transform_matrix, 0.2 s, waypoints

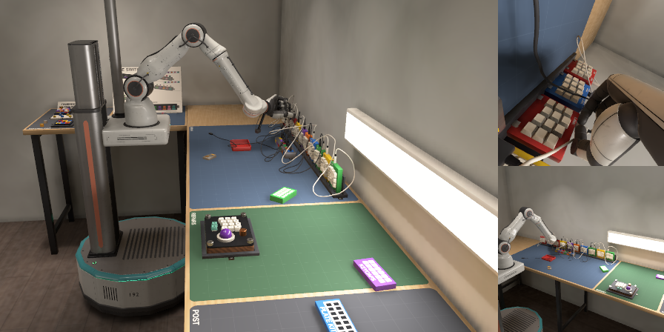R 821 51 115, 97 5 -22, -6 100 -3, 0, tips 24 54 155, 27 76 157, 9 64 88, -15 61 79, -31 60 72. Base. Camera 309 -2110 659, 12 93 -35, 99 -12 1
matrix: -0.221 -0.062 0.973 0.821 -0.046 0.998 0.053 0.051 -0.974 -0.033 -0.223 0.115; gripper: 0.000; thumb: 0.024 0.054 0.155; index: 0.027 0.076 0.157; middle: 0.009 0.064 0.088; ring: -0.015 0.061 0.079; little: -0.031 0.060 0.072
base: 0.000 0.000 0.000

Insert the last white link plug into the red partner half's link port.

matrix: -0.218 -0.062 0.974 0.821 -0.047 0.997 0.053 0.052 -0.975 -0.035 -0.220 0.117; thumb: 0.027 0.075 0.144; index: 0.031 0.055 0.144; middle: 0.009 0.065 0.088; ring: -0.015 0.062 0.077; little: -0.032 0.060 0.071
